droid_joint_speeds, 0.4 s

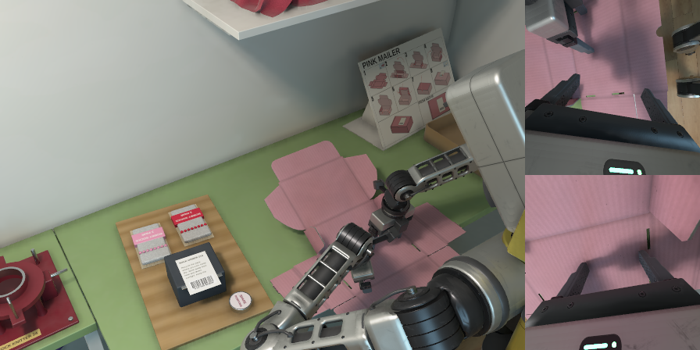R joints 83 29 -107 97 -105 68 71, 448 -104 16, 11 0 -99, 2 -100 0, 89. L joints 44 40 -63 127 -129 76 -42, 371 47 80, 27 -43 -86, -83 34 -43, 110. Torso joints 407. Base. Camera -254 689 1060, 67 -40 -63, -52 -85 -2

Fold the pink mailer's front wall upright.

[0.00, 0.00, 0.00, 0.00, 0.00, 0.00, 0.00, 0.18, -0.56, -0.11, 0.03, 0.02, -0.25, -0.29, 0.86, 0.00, 0.000, 0.000, 0.000, 0.000]
